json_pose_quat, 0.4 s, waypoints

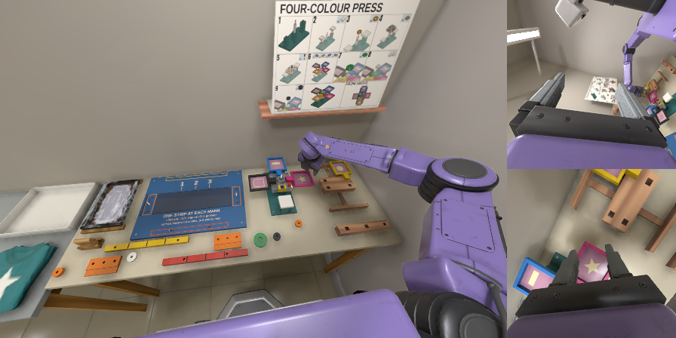R 588 -339 962, 23 -30 -93, -80 -61 0, 50. L 215 253 1434, 14 -97 20, 0 -20 -98, 94. Base. Head -8 49. Camera 127 -11 1540, 65 -10 -75, -15 -99 0
{"right": {"position": [0.588, -0.339, 0.962], "rotation": [0.083, 0.880, -0.436, 0.171], "gripper": 0.050}, "left": {"position": [0.215, 0.253, 1.434], "rotation": [0.043, -0.056, 0.630, -0.773], "gripper": 0.094}, "base": [0.000, 0.000, 0.000], "head": [-0.146, 0.854]}

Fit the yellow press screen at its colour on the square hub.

{"right": {"position": [0.594, -0.458, 0.935], "rotation": [0.029, 0.967, -0.216, 0.131]}}
